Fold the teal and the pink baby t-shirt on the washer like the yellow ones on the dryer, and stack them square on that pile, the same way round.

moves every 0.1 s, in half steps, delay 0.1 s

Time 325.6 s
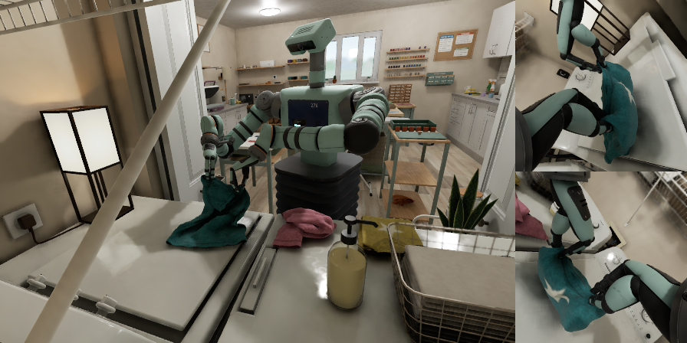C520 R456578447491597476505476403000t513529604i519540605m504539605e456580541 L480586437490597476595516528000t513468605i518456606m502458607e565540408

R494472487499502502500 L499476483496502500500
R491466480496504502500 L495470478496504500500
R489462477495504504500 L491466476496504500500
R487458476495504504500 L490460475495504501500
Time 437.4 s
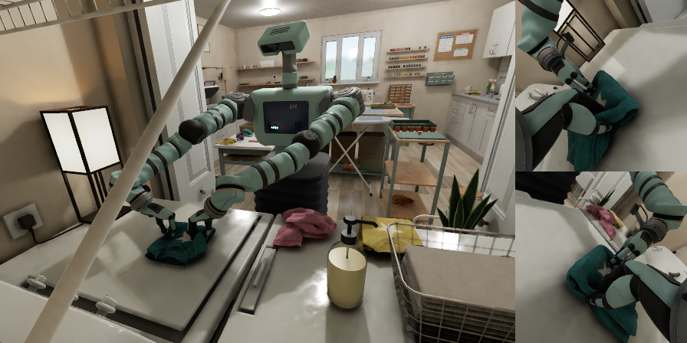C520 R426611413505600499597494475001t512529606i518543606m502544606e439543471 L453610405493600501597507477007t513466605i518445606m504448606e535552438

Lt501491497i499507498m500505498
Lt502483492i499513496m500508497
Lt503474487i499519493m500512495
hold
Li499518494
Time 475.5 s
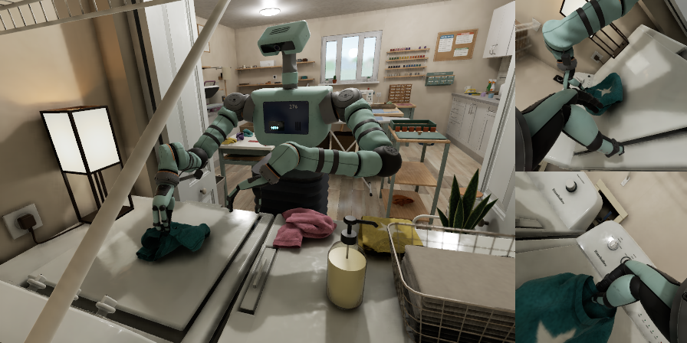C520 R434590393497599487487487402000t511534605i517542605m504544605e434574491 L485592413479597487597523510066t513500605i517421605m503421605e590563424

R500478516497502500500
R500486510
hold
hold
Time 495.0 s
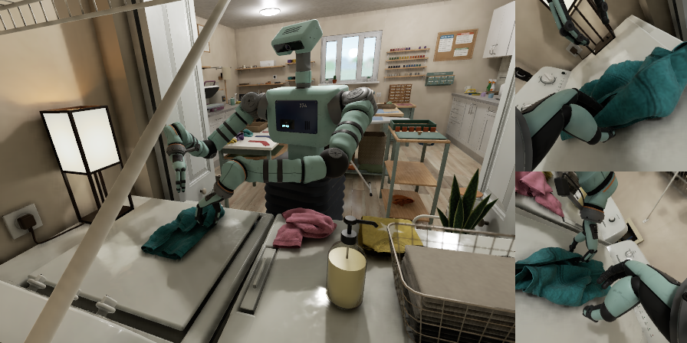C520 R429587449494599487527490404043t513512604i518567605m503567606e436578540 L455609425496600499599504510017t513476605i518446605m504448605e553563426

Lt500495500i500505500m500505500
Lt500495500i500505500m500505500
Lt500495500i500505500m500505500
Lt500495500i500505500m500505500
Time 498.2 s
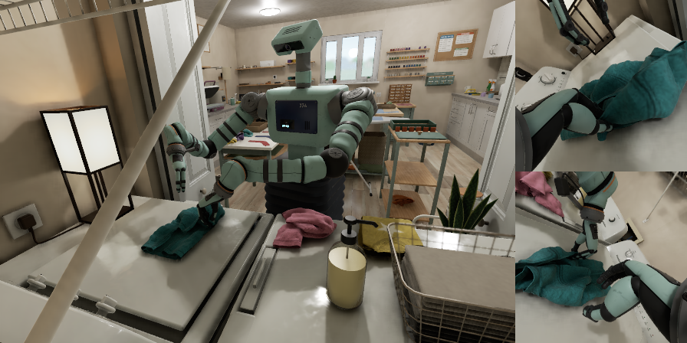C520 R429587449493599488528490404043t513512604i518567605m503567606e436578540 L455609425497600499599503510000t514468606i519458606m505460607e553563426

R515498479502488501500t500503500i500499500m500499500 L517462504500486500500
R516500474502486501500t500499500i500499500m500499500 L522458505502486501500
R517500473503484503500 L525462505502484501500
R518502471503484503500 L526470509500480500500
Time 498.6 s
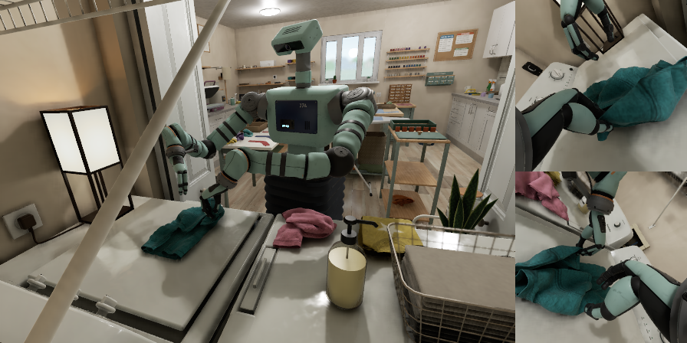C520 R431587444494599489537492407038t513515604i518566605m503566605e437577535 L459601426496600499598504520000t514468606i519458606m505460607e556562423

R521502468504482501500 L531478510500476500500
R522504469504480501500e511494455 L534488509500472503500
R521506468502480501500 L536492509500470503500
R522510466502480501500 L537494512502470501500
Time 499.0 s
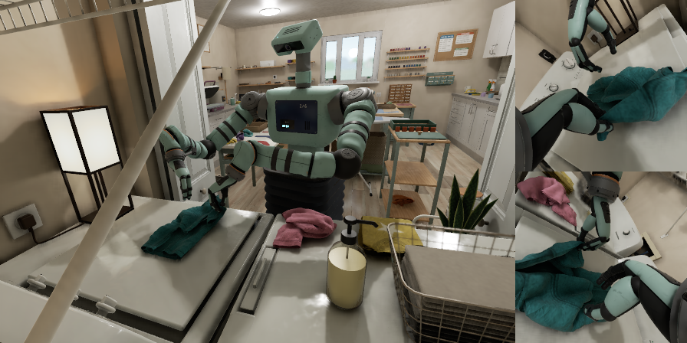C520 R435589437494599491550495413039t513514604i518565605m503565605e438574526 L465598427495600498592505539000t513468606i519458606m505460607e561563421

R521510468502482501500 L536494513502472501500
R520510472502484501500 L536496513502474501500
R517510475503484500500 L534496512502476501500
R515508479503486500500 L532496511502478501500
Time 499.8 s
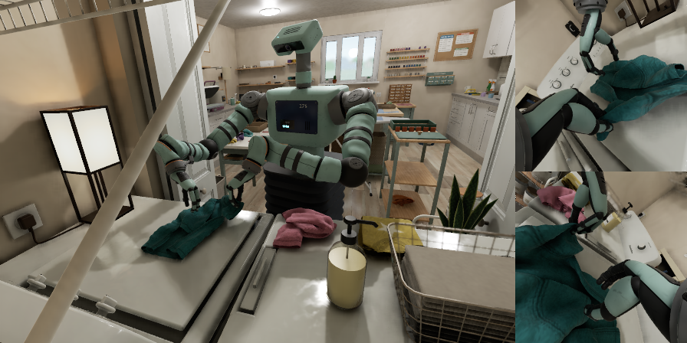C520 R442594426496600493568498427039t513514604i518565605m503565605e442571512 L478597432493600498573506568000t513468606i519458606m505460607e567570423

R502496501
hold
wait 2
R500498500497506500500t500501500i500499500
R500498497497514500500t500507500i500496500m500498500
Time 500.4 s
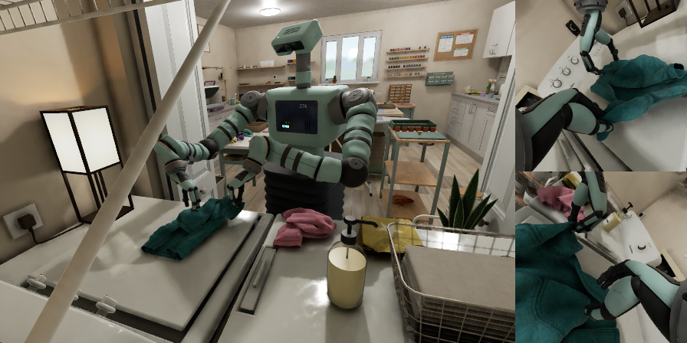C520 R442594426496600493568498426039t513514604i518565605m503565605e443571512 L478597432493600499573506568000t513468606i519458606m505460607e567570423

R498498496498520499500t500502500i500498500
R497496495497522497500t500506500i500496500m500498500
R497498495496526499500t500498500i500501500
R497500495496530499500i500501500
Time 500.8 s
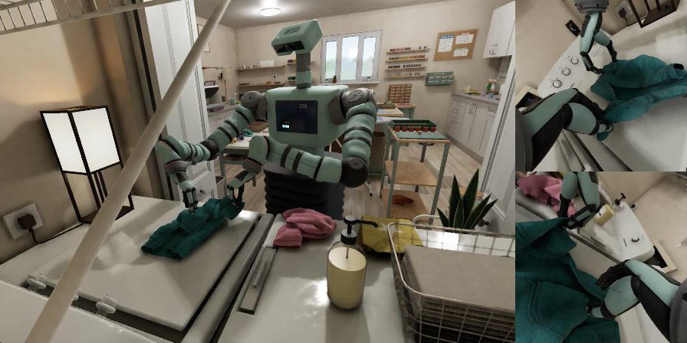C520 R441595425496600492557496418033t513518604i518562605m504564605e443572514 L478597432493600499573506568000t513468606i519458606m505460607e567570423

R497502495496532499500
R495502493497532497500
R496504492497534497500
R498504493494536498500
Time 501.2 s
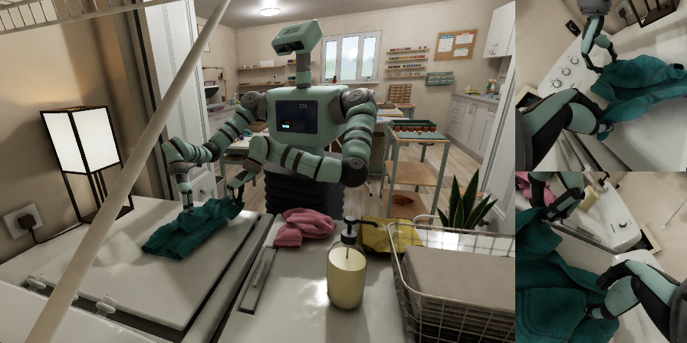C520 R439596423495599491536493407035t513516604i518563605m504563605e444575516 L478597432493600499573506568000t513468606i519458606m505460607e567570423

R498506493494534498500e519520502
R498506493495532496500
R498508493497532495500
R498512493498530496500 L502498501
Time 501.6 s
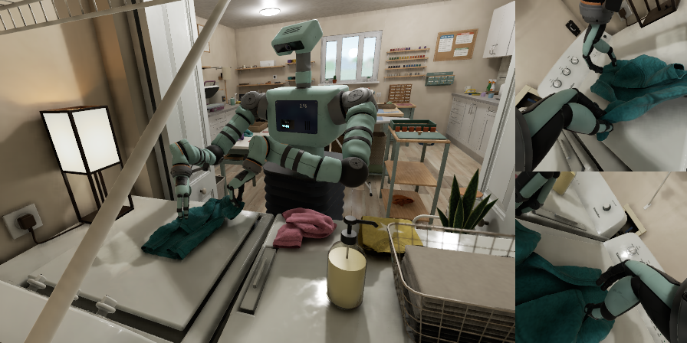C520 R438597421495599488511489401035t513515604i518563605m504563605e447579517 L478597432493600499573506568000t513468606i519458606m505460607e567570423

R497514495497528497500
R498514496495526496500
R498514496497522497500
R500512497497520497500
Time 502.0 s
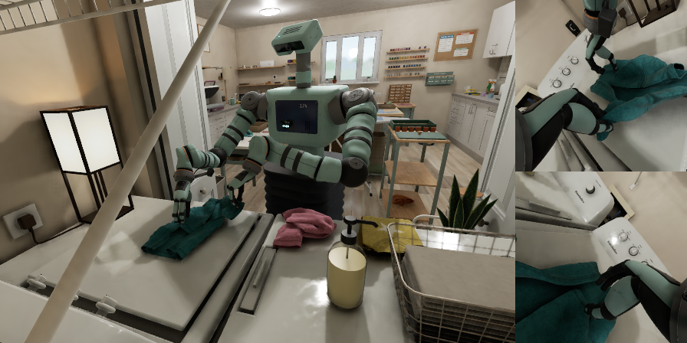C520 R437601420496599487489487402035t513515604i518563605m504563605e451583517 L478597432493600499573506568000t513468606i519458606m505460607e567570423

R501510498498518496500
R500508497498514499500
R501504498500508500500
hold
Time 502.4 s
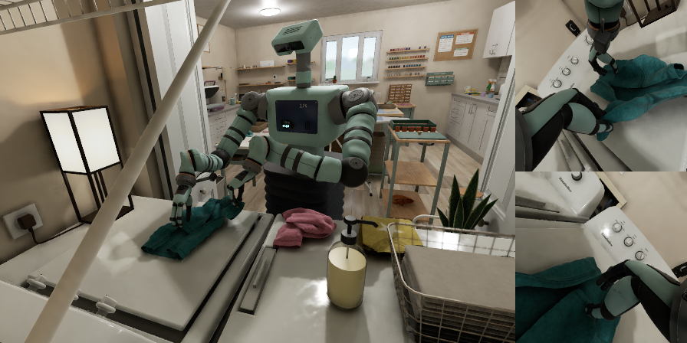C520 R436604419496599486475486404035t513515604i518563605m504563605e453585517 L478597432493600499573506568000t513468606i519458606m505460607e567570423

hold
R503502503
R504508501
R506512499501500498500
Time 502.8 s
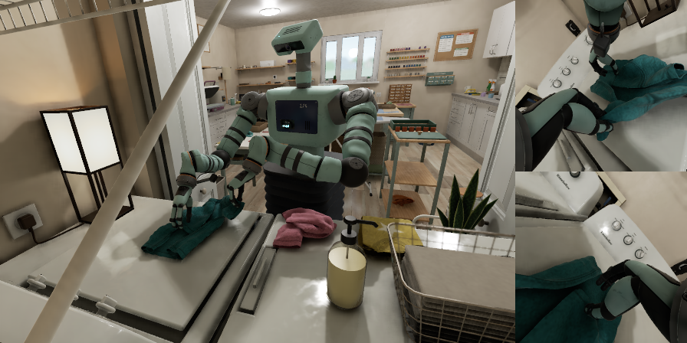C520 R437605419496599487474486404035t513515604i518563605m504563605e454585517 L478597432493600499573506568000t513468606i519458606m505460607e567570423

R506514499
R506512502
R506510502
R504504501
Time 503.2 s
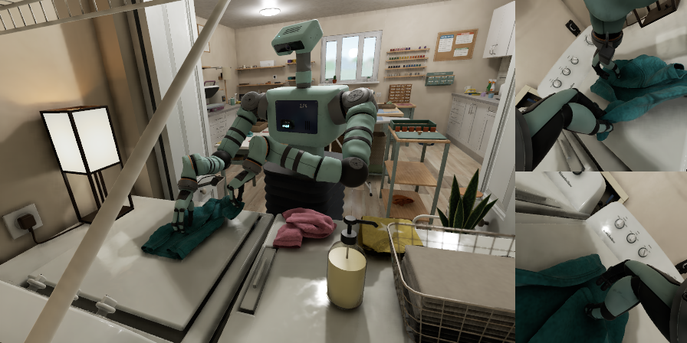C520 R438608418497599487474487404035t513515604i518563605m504563605e455586517 L478597432493600499573506568000t513468606i519458606m505460607e567570423

R502500501
hold
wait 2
R502498501
R502500501
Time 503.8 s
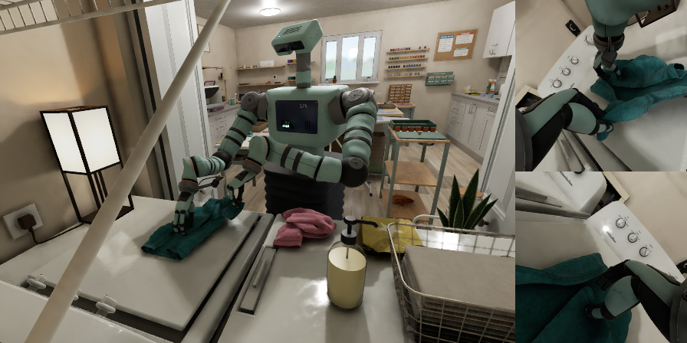C520 R438609418497599487474487404035t513515604i518563605m504563605e455586517 L478597432493600499573506568000t513468606i519458606m505460607e567570423

R502500501
R503500500
R503500500
R502500501
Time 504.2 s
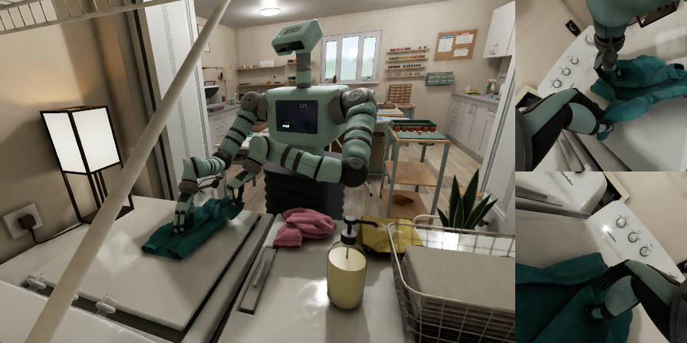C520 R438610418497599487474487404035t513515604i518563605m504563605e455586517 L478597432493600499573506568000t513468606i519458606m505460607e567570423

R502500501
R502502501
hold
R502500501
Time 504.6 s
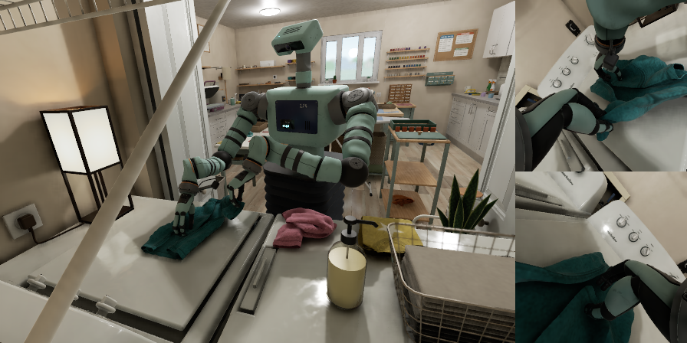C520 R438611418497599487474487404035t512515604i518563605m504563605e455586517 L478597432493600499573506568000t513468606i519458606m505460607e567570423

R502500501
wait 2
Rt500505500i500495500m500496500
R502500504
R502500507i500495500m500496500
R502498507t500504500i500495500m500496500
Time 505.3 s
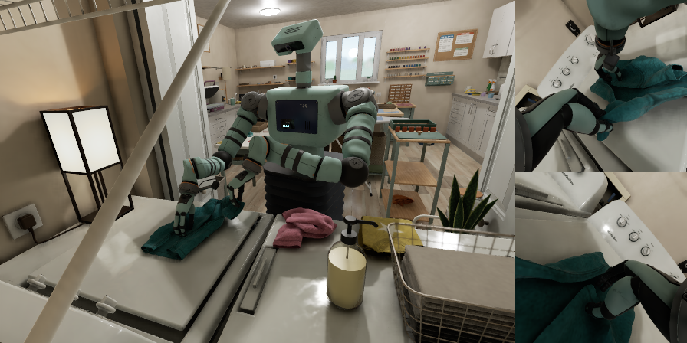C520 R438611418497599487474487404029t512518604i518560605m504560605e455586517 L478597432493600499573506568000t513468606i519458606m505460607e567570423

R503498505i500495500m500496500
R503498505t500503500i500495500m500496500
R502500507t500503500i500495500m500496500
Rt500503500i500495500m500496500
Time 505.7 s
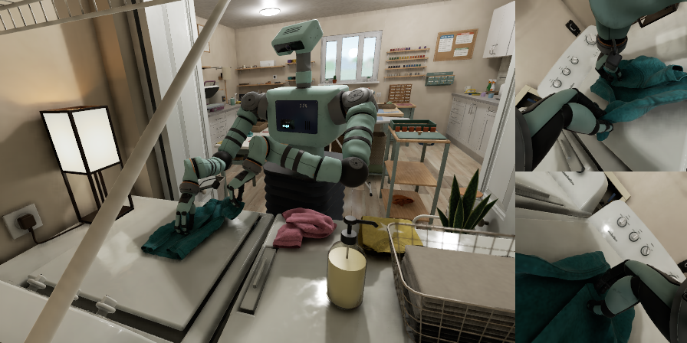C520 R438611419497599487474487404020t512522604i518554605m504556605e455587518 L478597432493600499573506568000t513468606i519458606m505460607e567570423

R503498505t500503500i500495500m500496500
R502500507t500503500i500495500m500496500
Rt500503500i500495500m500496500
R502498504t500503501i500494500m500495500
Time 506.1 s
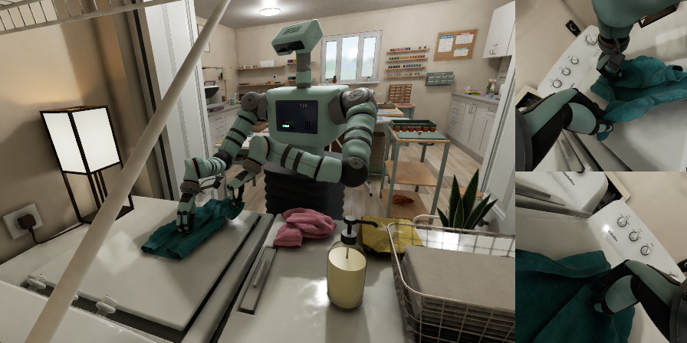C520 R438611420497599487474487404010t512527604i518548606m504551605e455587519 L478597432493600499573506568000t513468606i519458606m505460607e567570423

R502498507i500494499m500495500
R502500507t500504500i500494498m500495500
Rt500505500i500495499m500495500
Rt500505500m500495500
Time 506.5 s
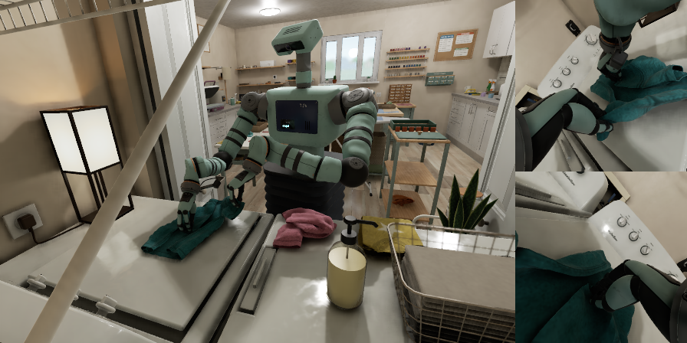C520 R438611421497599487474487404001t513530605i518542605m504546605e455588520 L478597432493600499573506568000t513468606i519458606m505460607e567570423

Rt500505500m500494500
Rt500506499i500498499m500495499
R502502501t500507499m500496499
Rt500507499
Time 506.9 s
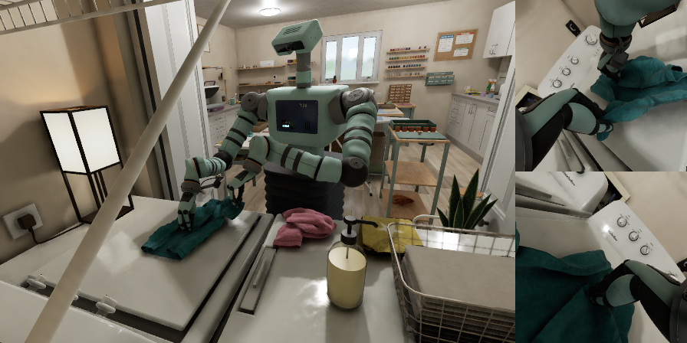C520 R439611421497599487474487404000t513533605i518540605m503540606e455588520 L478597432493600499573506568000t513468606i519458606m505460607e567570423

Rt500507499i499499500m500499499
Rt501512496i498495498m501495498
Rt502520491i498489495m501492496
Rt503524488i498484493m501490495
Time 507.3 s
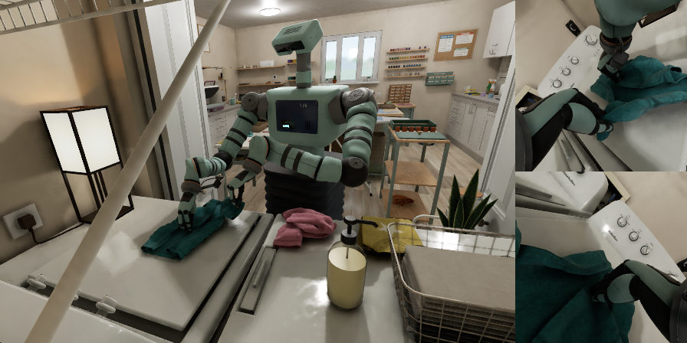C520 R439611421497599487474487404000t512536605i518542605m503540606e455588520 L478597432493600499573506568000t513468606i519458606m505460607e567570423

hold
hold
Rt504520490i498486493
hold
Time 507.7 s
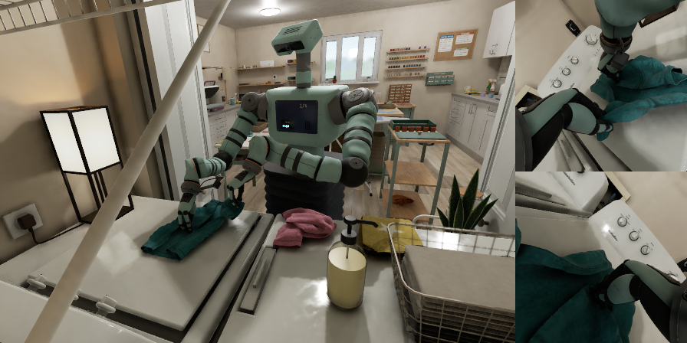C520 R439612421497599487474487404000t511541603i518539605m503537605e455588520 L478597432493600499573506568000t513468606i519458606m505460607e567570423

R502494501
R500488503
R499480504503500500500t504519491
R498472506503502500500
R498466506
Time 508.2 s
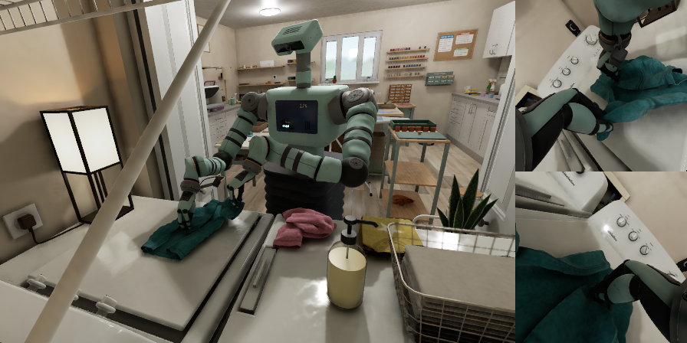C520 R438610422497599488474488404000t511542603i518540605m503537605e455587520 L478597432493600499573506568000t513468606i519458606m505460607e567570423

R495466509502504501500
R493466512500504500500
R491468514500504500500
R493472515500504500500t501494501i500501500m500504500
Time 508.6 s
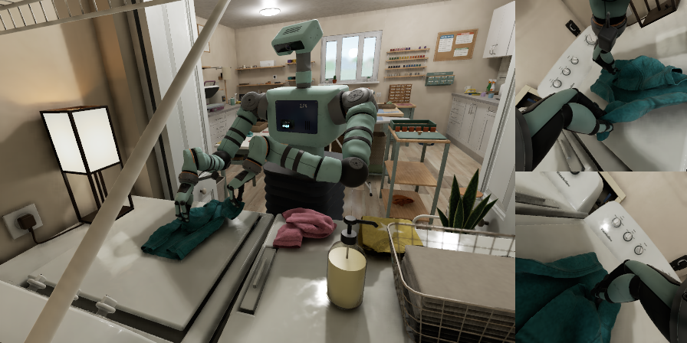C520 R437603423497599489471488405000t511543603i518540605m503537605e454586520 L478597432493600499573506568000t513468606i519458606m505460607e567570423

R491476514500504500500
R493482512m500504500
R498490506500502500500t501501499i500495499m500501500
Rt500499500i500497499m500502501
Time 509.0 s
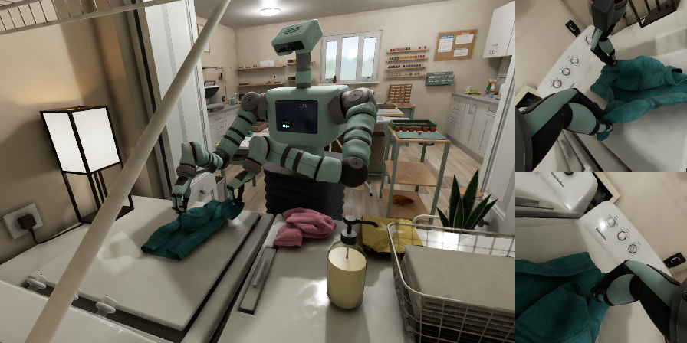C520 R435599426496599489469488406000t512541603i518544606m503539604e452586520 L478597432493600499573506568000t513468606i519458606m505460607e567570423

Rt500499500i500497499
hold
Rt499498500i500498500m499502501
R507496501501496498500t499491501i500504501m499508502
R513498500503492500500t499480502i501513502m499516503
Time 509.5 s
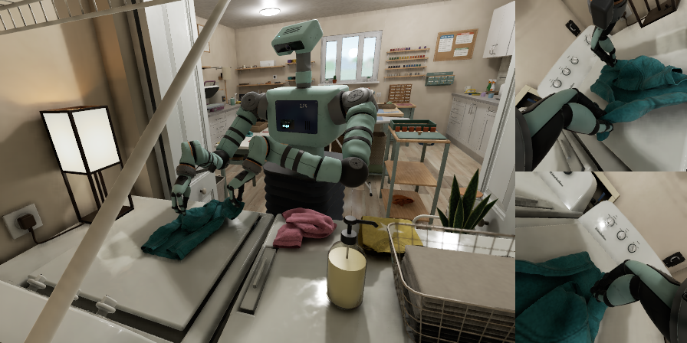C520 R435599426496599489468488406000t512541602i520543606m503539604e452586520 L478597432493600499573506568000t513468606i519458606m505460607e567570423

R516498500504490501500t499474501i501519501m499521502
R516500500504490501500i501519501m500514499
R516502500503488500500t500490500i499514499m501510499
R518504499503486500500i498505498
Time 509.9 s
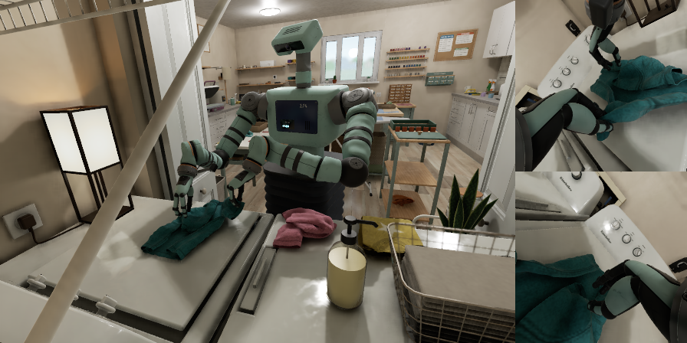C520 R437599426497600491475491404027t511519603i520558608m502558606e452585520 L478597432493600499573506568000t513468606i519458606m505460607e567570423

R518506499504486501500
R516508500504486501500t501500500
R513510500506486499500
R511512499506486499500
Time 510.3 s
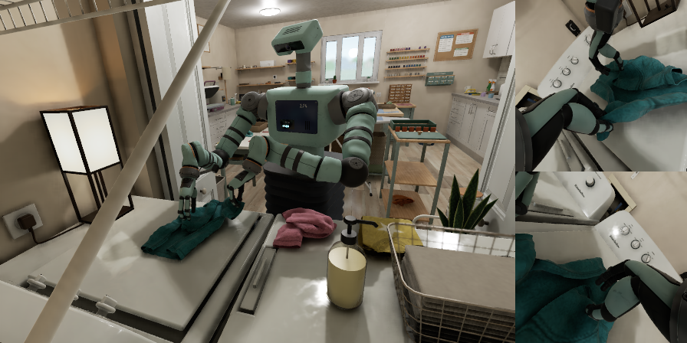C520 R441601426498600494485494401035t511515604i518563606m503563606e452585519 L478597432493600499573506568000t513468606i519458606m505460607e567570423

R508514499506488499500t501501501i499499500
R507516501504490498500
R507520501503492497500
R507520501503494497500
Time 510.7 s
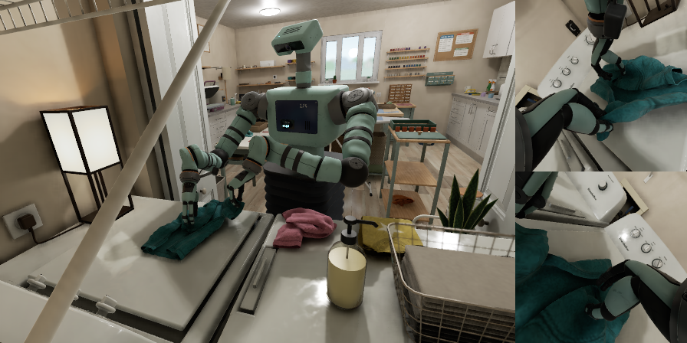C520 R442605425499600498494498400034t512516604i518563606m503563606e452584518 L478597432493600499573506568000t513468606i519458606m505460607e567570423

R504516501503494500500
R503512503503494500500
hold
hold
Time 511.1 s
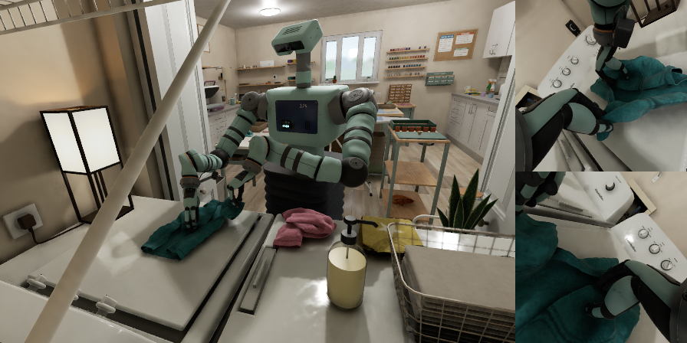C520 R443609425500600500499500400034t513516605i517562606m503563606e452584518 L478597432493600499573506568000t513468606i519458606m505460607e567570423

hold
R502498501
R502500501
R503502500
hold
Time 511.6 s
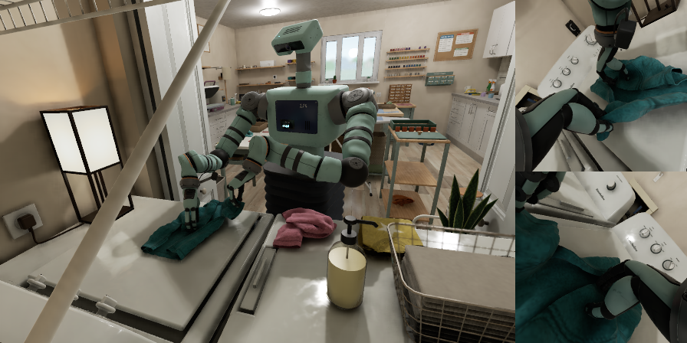C520 R443610425500600500500500400034t513516605i517562606m503563606e452584518 L478597432493600499573506568000t513468606i519458606m505460607e567570423

R502500501
R502502501
R503502503
R503500503
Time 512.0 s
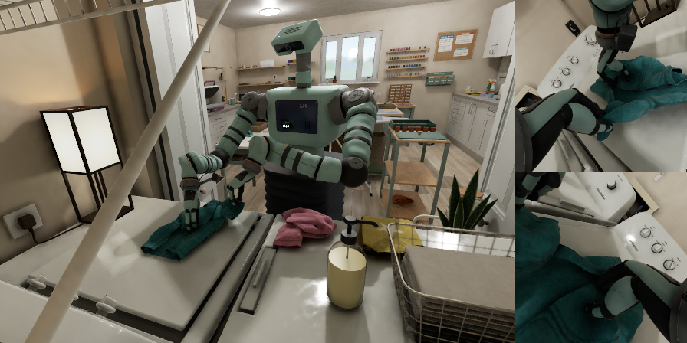C520 R443611425500600500500500400034t513516605i517562606m503563606e452585518 L478597432493600499573506568000t513468606i519458606m505460607e567570423

R502502501
hold
R502500501
hold
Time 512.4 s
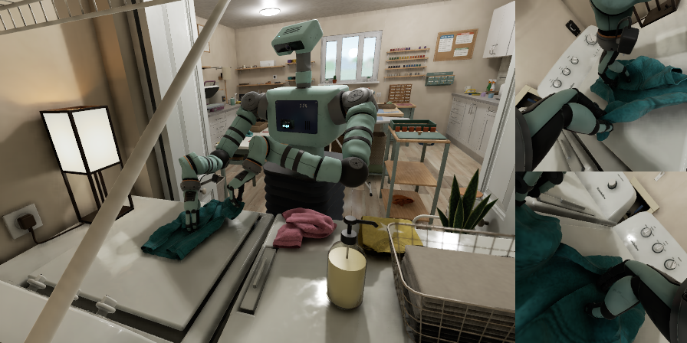C520 R443612425500600500499500400034t513516605i517562606m503563605e452585518 L478597432493600499573506568000t513468606i519458606m505460607e567570423

Rm500499500
hold
Rt500501500i500498500
R500500503t500505500i500494500m500495500
Ri500494500
R502502501t500505500i500493500m500495500
R502502501t500505500i500493500m500495500
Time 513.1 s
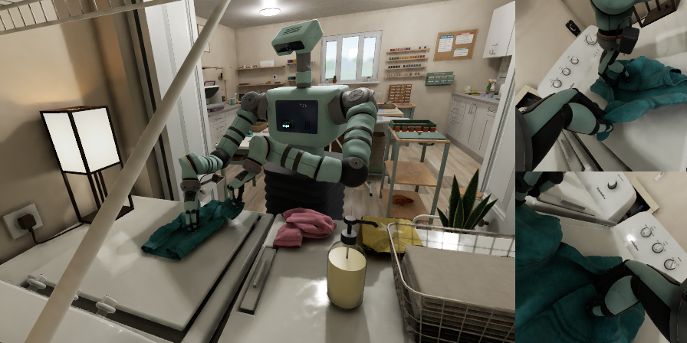C520 R443612425500600500499500400026t512519605i517557606m503558605e452585519 L478597432493600499573506568000t513468606i519458606m505460607e567570423

Rt500505500i500493500m500495500
Rt500506500i500493499m500495500
Rt500506499i500492499m500495500
Rt500507499i500493499m500495500
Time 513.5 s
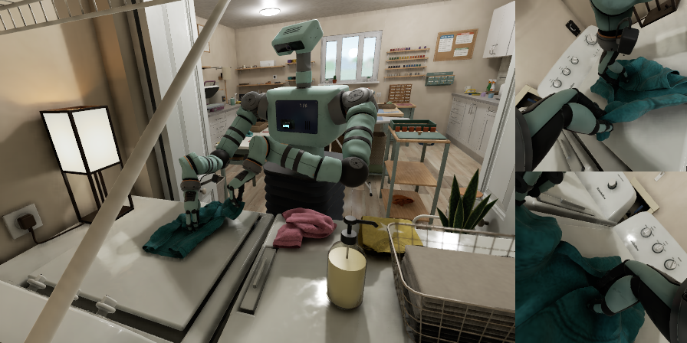C520 R443612425500600500500500400015t512523605i517550606m503553605e453585518 L478597432493600499573506568000t513468606i519458606m505460607e567570423

Rt500507500i500494500m500495500
Ri500495500m500495500
Rt500506500i500494499m500495500
R500504503t500508499i500493498m500495500
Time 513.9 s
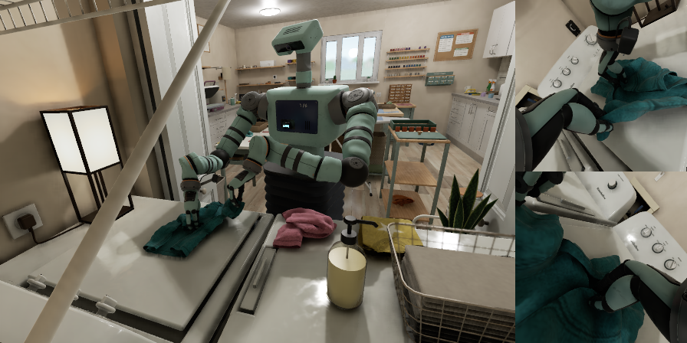C520 R443612425500600500500500400006t512527605i518544606m503547605e453585518 L478597432493600499573506568000t513468606i519458606m505460607e567570423

Rt500504499m500495500
R500502503i500498499m500494500
Rm500494500
Rt501511497i499495498m501498498
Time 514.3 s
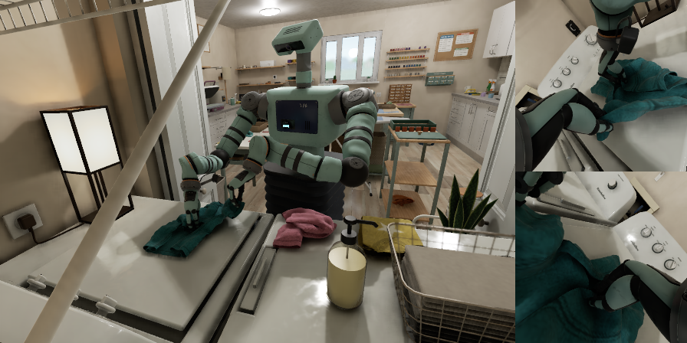C520 R443612425500600500500500400002t512527606i518541605m503542606e452585518 L478597432493600499573506568000t513468606i519458606m505460607e567570423

Rt502521494i499490496m501496497
R500502503t503529489i498485493m501494495
Rt503529488i497485492m501492496
Rt503529488
Ri497484492
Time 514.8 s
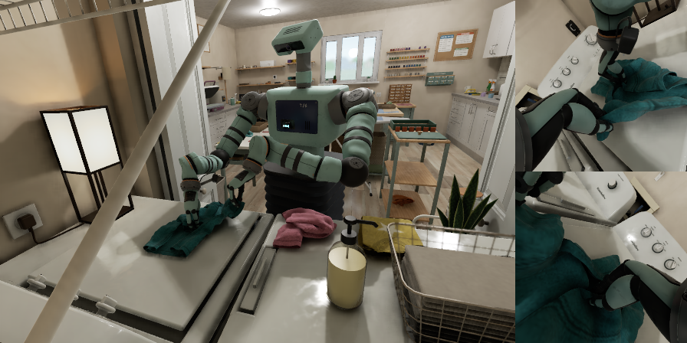C520 R443612425500600500499500400000t512528606i519540605m504542605e452585518 L478597432493600499573506568000t513468606i519458606m505460607e567570423

R502504501
hold
R502502501
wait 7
R502504501
hold
hold
R500502500
hold
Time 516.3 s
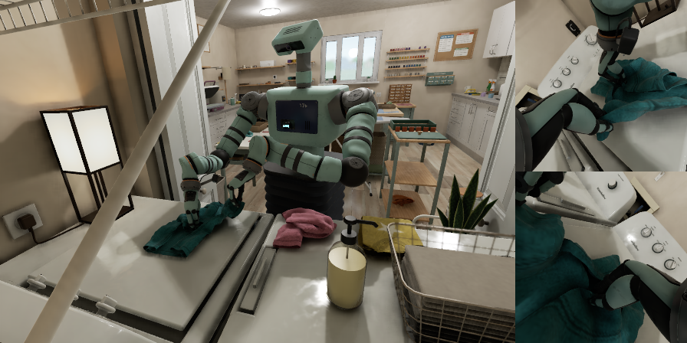C520 R443612425500600500499500400000t512529606i518540605m506542606e452585518 L478597432493600499573506568000t513468606i519458606m505460607e567570423

hold
R502496501
R500490503
R500484503497502500500
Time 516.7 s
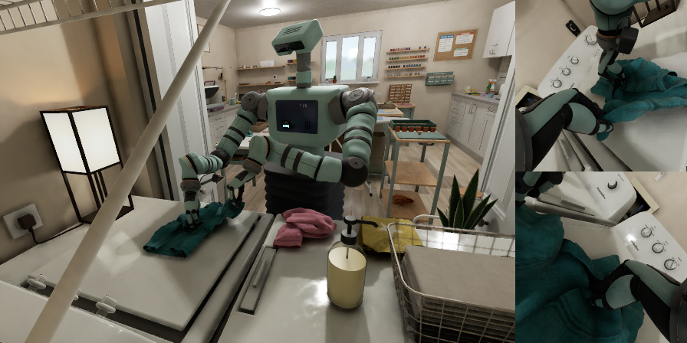C520 R443611425500600500500500400000t512529606i518540605m506542606e452585518 L478597432493600499573506568000t513468606i519458606m505460607e567570423

R499476504496504502500
R498468506496504502500
R495464509497506503500
R492466509497508503500
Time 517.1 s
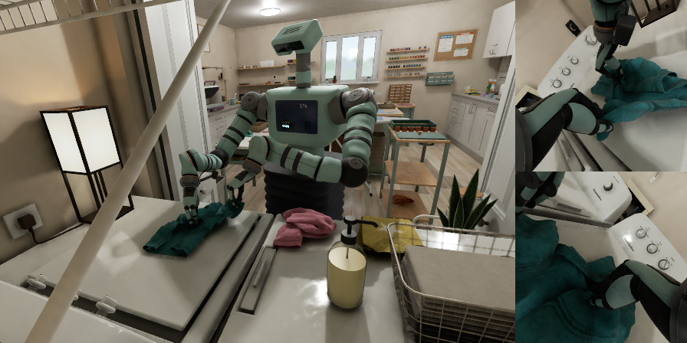C520 R442607426500600498497498400000t512529606i518540605m506542606e452584519 L478597432493600499573506568000t513468606i519458606m505460607e567570423

R490468510496508502500
R488472511497508500500
R490478512499506502500
R491482511499504502500
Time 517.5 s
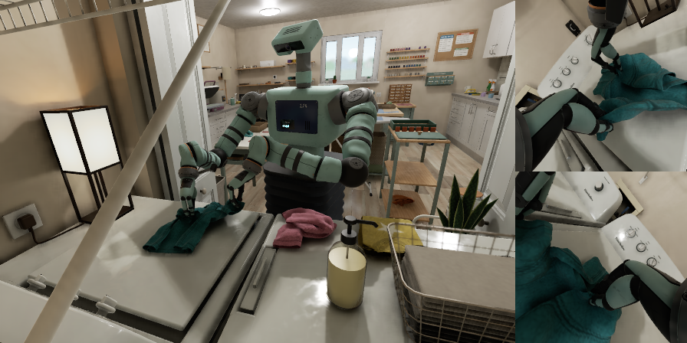C520 R440601428498600496491496400000t512529606i518540605m506542606e450584520 L478597432493600499573506568000t513468606i519458606m505460607e567570423

hold
R500494503
hold
hold
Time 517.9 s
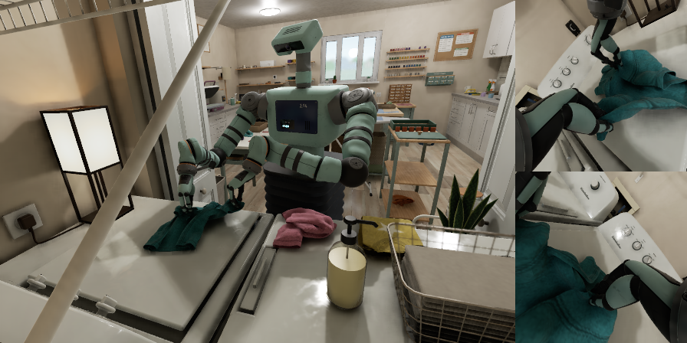C520 R439599429497600496489495401000t512529606i518540605m506542606e449584521 L478597432493600499573506568000t513468606i519458606m505460607e567570423

hold
R506502499
R508510496500498500500
R511514493501496498500
R512516492501494498500
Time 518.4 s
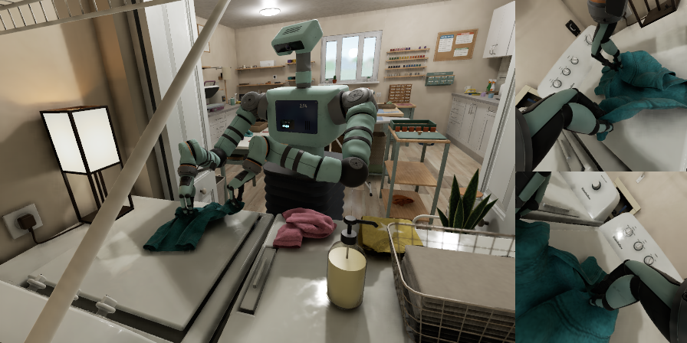C520 R439601428498600496490496401000t512529606i518540605m506542606e449584521 L478597432493600499573506568000t513468606i519458606m505460607e567570423

R512518492503494500500
R512518492503496500500
R511514493501496498500
R508510496501496498500
